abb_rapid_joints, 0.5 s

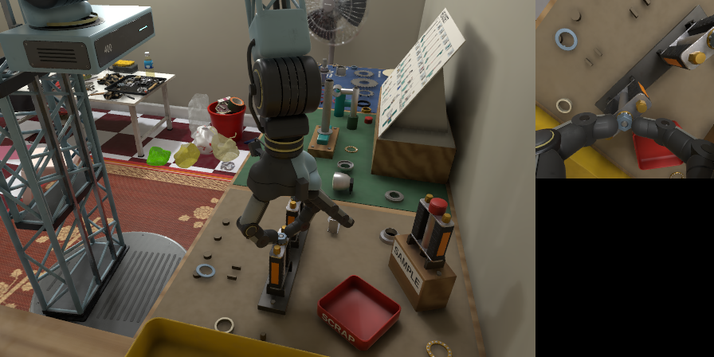R joints 14 53 -27 104 42 33 -103, 595 -368 885, 0 0 -100, 82 57 0, 14, tips 0 -20 158, 30 123 158, 0 18 160, -30 123 158. Torso joints 621. Base. Camera 634 -916 1359, -10 84 -54, 99 12 0
MoveAbsJ [14.2,53.2,-26.8,104.4,41.8,32.7,-102.9], vmax, fine, tool0;
g_MoveTo 14.2;
Set_thumb [0.0,-19.7,158.4];
Set_index [30.3,123.1,158.2];
Set_middle [0.0,17.9,160.3];
Set_ring [-30.3,123.2,158.5];
Set_torso [620.7];
Set_base [0.0,0.0,0.0];

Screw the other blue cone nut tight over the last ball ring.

MoveAbsJ [10.1,55.1,-32.5,104.4,49.0,35.6,-81.5], vmax, fine, tool0;
g_MoveTo 0.0;
Set_thumb [0.0,-16.0,156.7];
Set_index [30.3,117.8,162.8];
Set_middle [0.0,13.1,157.7];
Set_ring [-30.3,116.1,164.4];
